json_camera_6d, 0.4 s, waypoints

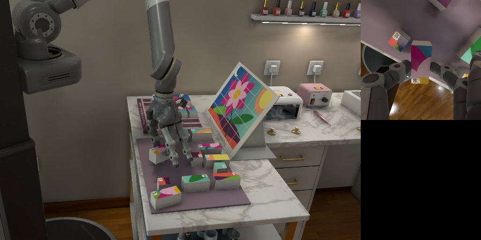R -61 90 1178, -6 90 44, 67 36 -65, 33, tips 0 -30 175, 30 104 173, 0 26 178, -30 102 173. Base. Camera 717, 6 -89 -44
{"arm": {"position": [-0.061, 0.090, 1.178], "rotation": [0.744, -0.258, 0.616, 0.666, 0.363, -0.652], "gripper": 0.033, "thumb": [0.000, -0.030, 0.175], "index": [0.030, 0.104, 0.173], "middle": [0.000, 0.026, 0.178], "ring": [-0.030, 0.102, 0.173]}, "base": [0.000, 0.000, 0.000]}

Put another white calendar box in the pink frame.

{"arm": {"position": [-0.048, 0.049, 1.247], "rotation": [0.800, -0.222, 0.558, 0.597, 0.389, -0.702], "gripper": 0.019, "thumb": [0.000, -0.021, 0.173], "index": [0.030, 0.107, 0.170], "middle": [0.000, 0.013, 0.173], "ring": [-0.030, 0.099, 0.175]}, "base": [0.001, 0.000, 0.000]}
